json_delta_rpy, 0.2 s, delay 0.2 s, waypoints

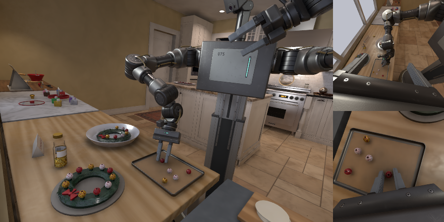R 528 -146 21, 47 12 -88, 24 -97 0, 25. L 466 63 477, -7 -83 -56, -95 23 -22, 110. Camera 1078 147 389, -85 -46 -25, -49 87 9

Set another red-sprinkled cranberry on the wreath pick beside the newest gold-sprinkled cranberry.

{"right": {"position": {"x": -0.1, "y": 0.0, "z": 0.5}, "rotation": {"roll": 0.0, "pitch": 0.0, "yaw": -0.3}, "grip": 0.20}, "left": {"position": {"x": -0.4, "y": 0.1, "z": 0.1}}}
